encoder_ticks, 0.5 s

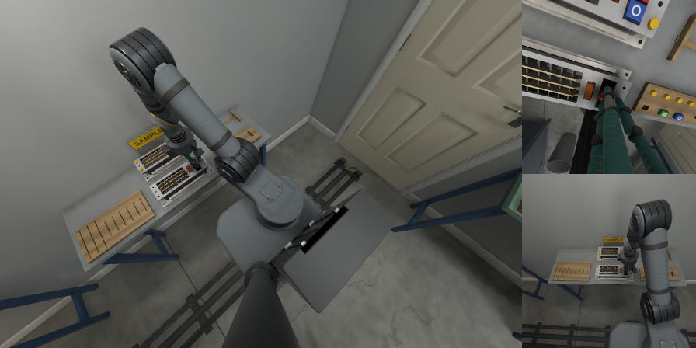R joints -9 -8 36 128 -5 19 -50, 498 109 65, 0 0 -100, 88 -47 0, 25. Torso joints 863. Base. Camera -14 130 799, 32 -27 -91, -64 -77 0
1947,1959,2462,3500,1995,2261,1479,25,863,0,0,2048

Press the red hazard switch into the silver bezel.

1947,1959,2479,3496,1998,2247,1483,35,863,0,0,2048
